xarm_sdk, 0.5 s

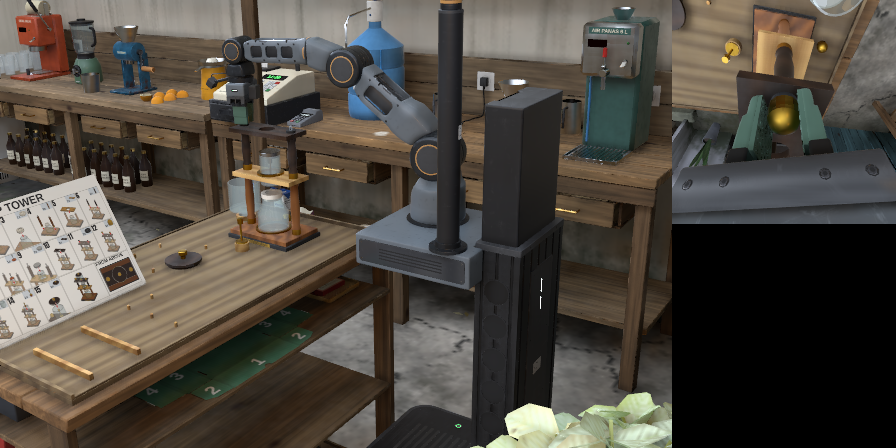R 632 76 346, 0 0 -100, 32 -95 0, 27. Base. Camera -890 1695 833, 56 -75 -34, -81 -59 -4
arm.set_servo_cartesian([632.0, 76.1, 345.8, 180.0, -0.2, 18.9])
arm.set_gripper_position(241)
base.move(0.0, 0.0, 0.0)

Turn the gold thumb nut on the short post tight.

arm.set_servo_cartesian([632.0, 76.2, 345.8, 180.0, -0.2, 17.9])
arm.set_gripper_position(411)
